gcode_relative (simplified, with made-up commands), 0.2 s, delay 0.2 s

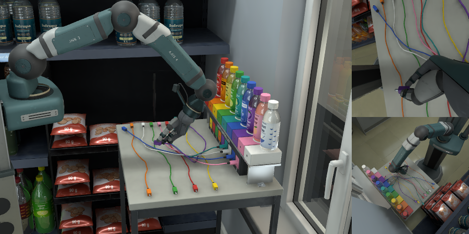R 436 -192 93, -89 -4 -46, 40 43 -81, 1, tips 16 35 124, 16 58 125, 6 45 62. Base. Camera -174 -1384 752, 45 80 -39, 87 -48 1

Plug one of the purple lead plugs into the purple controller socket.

G91 G1 X3.2 Y1.4 Z3.5 A-4.5 B-1.4 C-7.1 S0.2
